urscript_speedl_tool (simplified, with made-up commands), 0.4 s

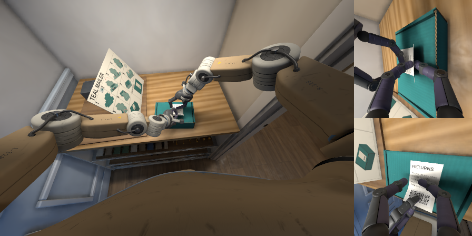R -13 559 424, -44 90 6, 90 44 6, 22, tips 0 -20 146, 0 19 146. L -4 567 374, 35 66 66, 1 70 -71, 0, tips 0 8 145, 0 -5 145. Base. Head -10 58. Camera 666, 0 85 53, 100 0 0

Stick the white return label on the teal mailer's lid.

right: speedl(in_tool([-0.012, 0.025, 0.047, 0.00, 0.00, 0.00]), a=5)
right: rq_move(210)
right: set_thumb([0.000, 0.000, 0.000])
right: set_index([0.000, 0.000, 0.000])
left: speedl(in_tool([0.001, 0.000, 0.000, 0.00, 0.00, 0.00]), a=5)
left: rq_move(255)
left: set_thumb([0.000, 0.000, 0.000])
left: set_index([0.000, 0.003, 0.000])
set_base([0.000, 0.000, 0.000])
set_head([0.00, 0.00])
